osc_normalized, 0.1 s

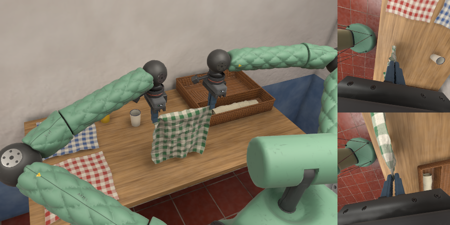R 590 -169 310, 0 0 -100, 99 -11 0, 7. L 617 87 310, 0 0 -100, 99 -10 0, 2. Base. Camera -130 466 1019, 67 -40 -63, -48 -87 4

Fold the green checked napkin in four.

[0.034, 0.000, -0.052, 0.000, 0.000, 0.000, 0.91, 0.033, -0.008, -0.051, 0.000, 0.000, 0.000, 0.96, 0.000, 0.000, 0.000]
